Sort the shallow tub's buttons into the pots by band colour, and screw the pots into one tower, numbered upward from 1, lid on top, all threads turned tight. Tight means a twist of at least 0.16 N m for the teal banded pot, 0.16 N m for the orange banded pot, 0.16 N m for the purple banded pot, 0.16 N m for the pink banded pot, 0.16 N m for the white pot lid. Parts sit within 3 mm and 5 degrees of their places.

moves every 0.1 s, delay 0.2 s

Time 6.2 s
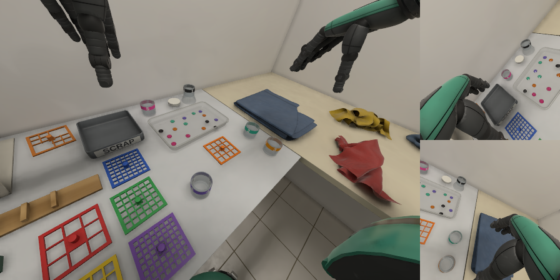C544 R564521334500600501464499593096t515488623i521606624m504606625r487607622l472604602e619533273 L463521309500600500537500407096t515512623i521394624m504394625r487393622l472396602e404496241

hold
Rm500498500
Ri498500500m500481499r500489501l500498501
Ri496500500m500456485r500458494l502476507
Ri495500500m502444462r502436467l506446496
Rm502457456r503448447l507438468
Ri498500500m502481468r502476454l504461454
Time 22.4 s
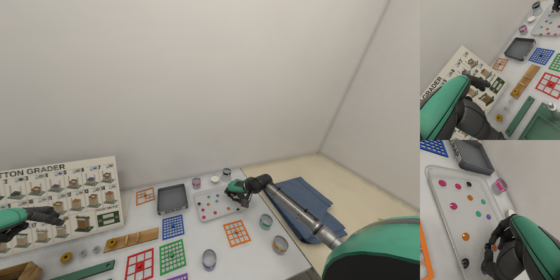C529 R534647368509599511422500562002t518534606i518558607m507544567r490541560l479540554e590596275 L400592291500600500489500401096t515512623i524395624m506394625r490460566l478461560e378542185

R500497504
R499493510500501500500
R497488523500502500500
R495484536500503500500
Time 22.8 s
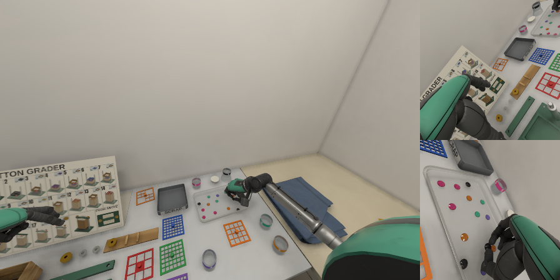C529 R534646369509599511422500563002t518534606i518558608m507544567r490541560l479540554e590596276 L400592291500600500489500401096t515512623i524395624m506394625r490460566l478461560e378542185

R494482550500503500500
R493482558500504500500
R493484561500505500500
R493487558501505500500
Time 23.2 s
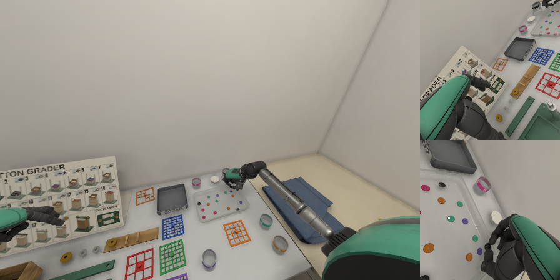C529 R532640385509599510425500566002t517534606i518558608m507544567r490541560l479540554e583595287 L400592291500600500489500401096t515512623i524395624m506394625r490460566l478461560e378542185

R494491547
R496494534501502499500
R498497519
R500498508
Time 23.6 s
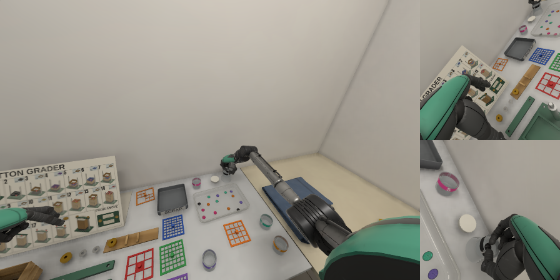C529 R530636405509599509428500570002t517534606i518558608m507544567r490541560l479540554e567586304 L400592291500600500489500401096t515512623i524395624m506394625r490460566l478461560e378542184

hold
R500500500
hold
hold
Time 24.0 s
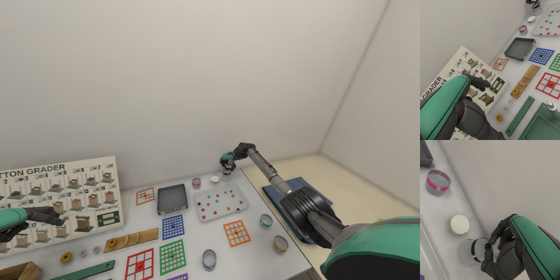C529 R530635409510599509429500570002t517534606i518558608m507544567r490541560l479540554e563583308 L400592291500600500489500401096t515512623i524395624m506394625r490460566l478461560e378542184

R500503500
R500505500
R500505500
Rt500502499i500498499
Rt500501500i500499500
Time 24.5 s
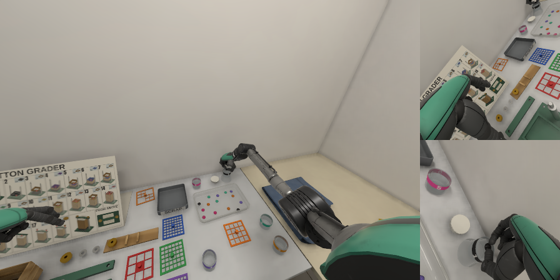C529 R530636409510599509429500570002t517534606i518558608m507544567r490541560l479540554e562583308 L400592291500600500489500401096t515512623i524395624m506394625r490460566l478461560e378542184

Rt500499500i500501500
R500500500t500498500i500502500
Rt500497501i500503500
Rt500494501i499507500m500500503r500500502l500500502
